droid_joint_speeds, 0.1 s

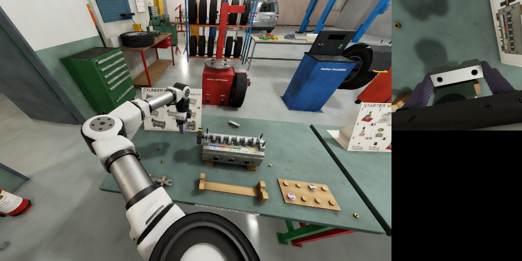R joints -58 101 97 85 79 84 66, 797 159 969, 0 1 -100, 100 -4 0, 80. Torso joints 682. Base. Camera 251 12 1477, 71 10 -69, 14 -99 0

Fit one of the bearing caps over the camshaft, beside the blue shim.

[0.04, 0.23, -0.23, 0.29, -0.21, 0.13, -0.40, 0.36, 0.000, 0.000, 0.000, 0.00]
